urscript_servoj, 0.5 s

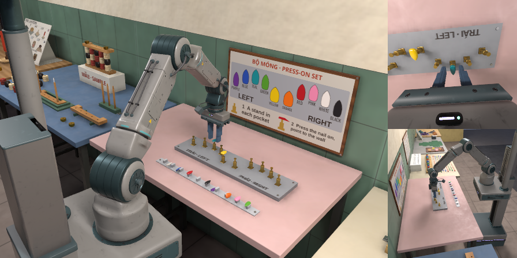R joints -25 43 -4 86 3 51 13, 597 223 891, 0 0 -100, -13 99 0, 30. Torso joints 500. Base. Camera -279 -731 1581, 56 69 -45, 78 -63 1
servoj([-0.4364, 0.7433, -0.0634, 1.5047, 0.0528, 0.8980, 0.2257])
rq_move(185)
set_torso([0.500])
set_base([0.000, 0.000, 0.0000])

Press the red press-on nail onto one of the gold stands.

servoj([-0.4484, 0.5387, -0.0660, 1.8214, 0.0454, 0.7863, 0.2267])
set_base([0.000, 0.000, -0.0002])
